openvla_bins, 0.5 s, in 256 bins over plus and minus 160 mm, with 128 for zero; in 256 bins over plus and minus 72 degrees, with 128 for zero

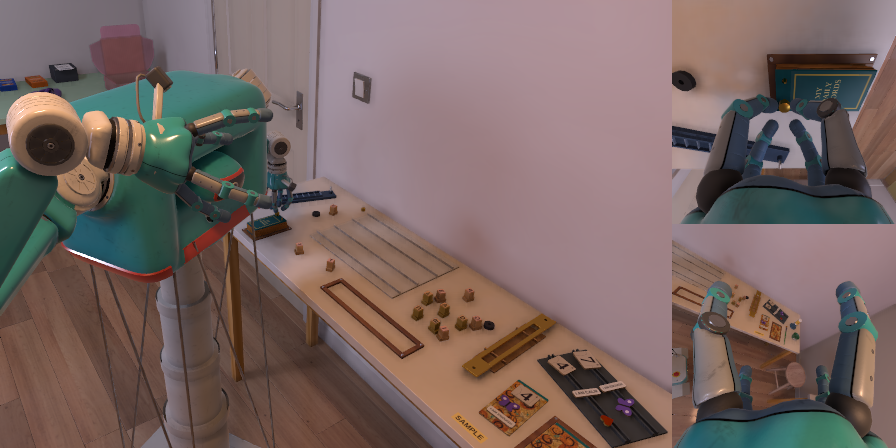R -115 -68 664, 80 10 59, 43 59 -68, 126, tips 0 -73 123, 72 0 123, 0 72 123, -72 0 123. L -188 -56 1748, -5 87 50, -14 49 -86, 24, tips 0 18 123, 18 0 123, 0 -19 123, -18 0 123. Base. Camera 898, 5 -87 -50

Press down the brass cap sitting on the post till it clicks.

128 128 128 128 128 128 255 128 128 128 128 128 128 128 128 128 128 128 128 127 131 130 128 129 127 26 128 124 128 123 128 128 128 133 128 132 128 128 128 128 128
